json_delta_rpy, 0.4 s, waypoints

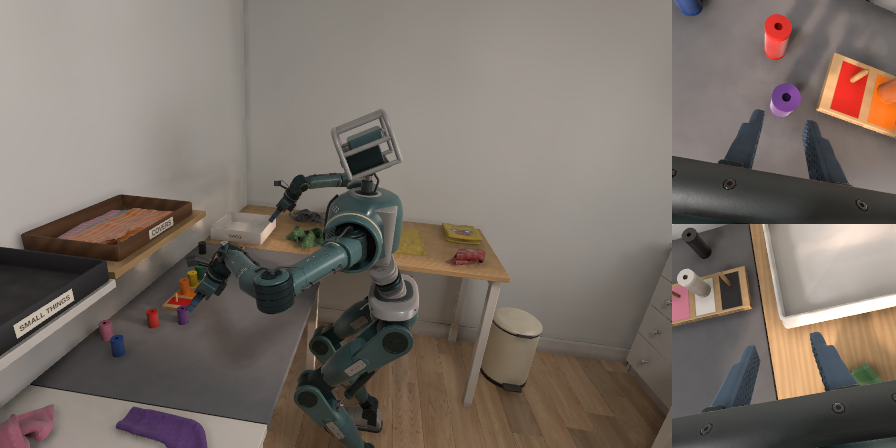R 449 -331 144, 58 1 -81, 1 -100 0, 52. L 510 295 70, 57 8 -82, 14 -99 0, 40. Base. Camera -22 1230 732, 11 -93 -35, -99 -14 6

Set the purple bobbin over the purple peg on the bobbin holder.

{"right": {"position": {"x": 0.0, "y": 0.3, "z": -0.3}}, "left": {"position": {"x": 45.1, "y": 9.0, "z": -46.7}, "rotation": {"roll": 0.0, "pitch": 0.0, "yaw": 0.5}}, "base": {"forward": 0.1, "left": -0.1, "turn_left": 0.0}}
